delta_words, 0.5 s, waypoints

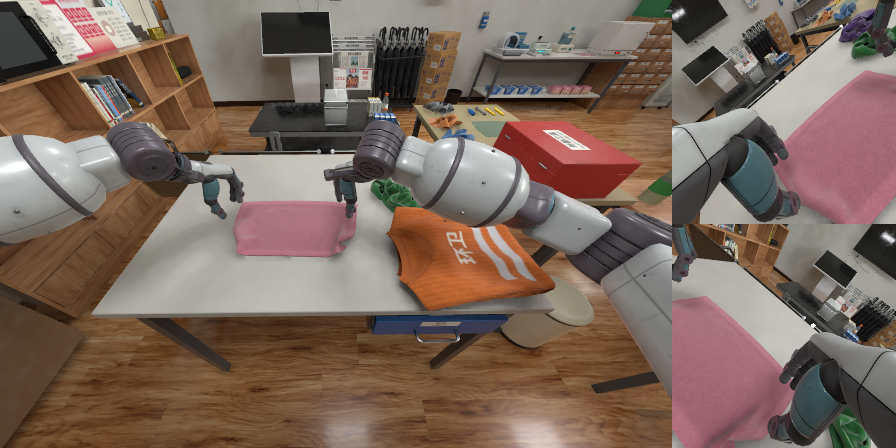R 28 430 500, -1 100 0, -26 0 97, 52, tips 21 22 153, 30 94 155, 6 94 154. L -312 431 497, 1 100 -1, -26 0 -96, 52, tips 22 -22 153, 29 -94 155, 6 -95 154. Base. Head 0 46. Camera 1356, 0 72 70, 100 0 0

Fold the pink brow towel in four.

R left 1 down 19 away 18 cw 15t500500500i500500500m500500500 L right 1 down 19 away 19 ccw 15 open 1t500501500i500500500m500499500 B500500500
